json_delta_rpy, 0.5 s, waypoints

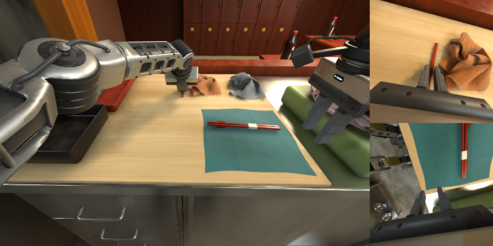R 348 -256 110, 0 0 -100, 100 -3 0, 30. L 704 8 16, 60 -2 -80, -3 -100 0, 12. Base. Head 0 40. Camera 125 0 315, 77 0 -64, 0 -100 0

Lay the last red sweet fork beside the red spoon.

{"right": {"position": {"x": 0.0, "y": 0.3, "z": -0.3}}, "left": {"position": {"x": -5.0, "y": 0.5, "z": 9.5}, "rotation": {"roll": 0.0, "pitch": -0.3, "yaw": -0.3}, "grip": 0.06}, "base": {"forward": 0.1, "left": 0.0, "turn_left": 0.0}}
